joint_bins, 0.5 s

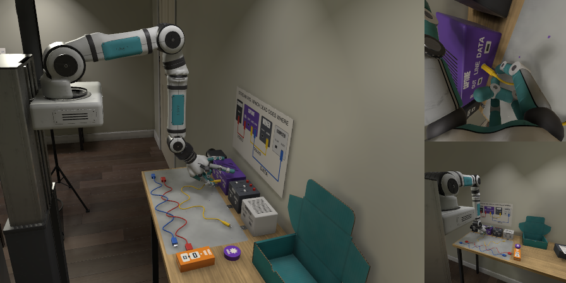R joints -10 72 109 12 -41 -144, 600 61 41, 64 -2 -77, -60 61 -52, 89, tips 0 -123 124, 14 -4 146, -12 -17 93, -8 11 145, -112 -36 129. Torso joints 947. Base. Camera 178 -1149 745, 30 88 -37, 95 -30 5

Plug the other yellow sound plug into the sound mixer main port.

127 117 141 134 125 128 143 128 128 128 128 128 128 128 128 128 128 128 128 128 128 128 128 128 128 128
